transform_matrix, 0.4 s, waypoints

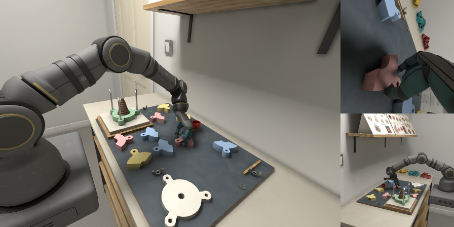R 511 7 36, -35 -1 -94, 1 -100 0, 21, tips 13 16 104, 13 63 106, 5 37 62. Base. Camera 169 -379 409, 53 72 -45, 82 -57 5
matrix: 0.936 0.010 -0.351 0.511 0.008 -1.000 -0.006 0.007 -0.351 0.003 -0.936 0.036; gripper: 0.021; thumb: 0.013 0.016 0.104; index: 0.013 0.063 0.106; middle: 0.005 0.037 0.062
base: 0.000 0.000 0.000

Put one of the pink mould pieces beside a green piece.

matrix: 0.937 0.011 -0.350 0.511 0.009 -1.000 -0.008 0.007 -0.350 0.004 -0.937 0.035; gripper: 0.013; thumb: 0.012 0.022 0.104; index: 0.012 0.057 0.105
